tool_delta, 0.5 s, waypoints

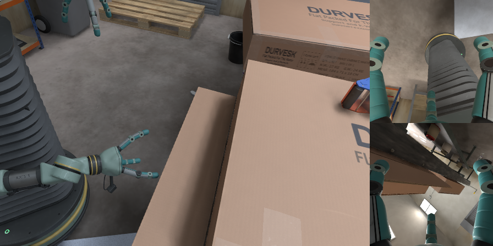R -78 667 500, 86 25 44, -46 0 89, 142, tips 0 -82 147, 71 41 147, -71 41 147. L -280 356 802, 0 100 0, 48 0 -88, 142, tips 0 82 147, 71 -41 147, -71 -41 147. Camera 1392, 6 71 71, 100 -8 0

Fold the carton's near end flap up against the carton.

R441460528500500500500i500500500 L501501500
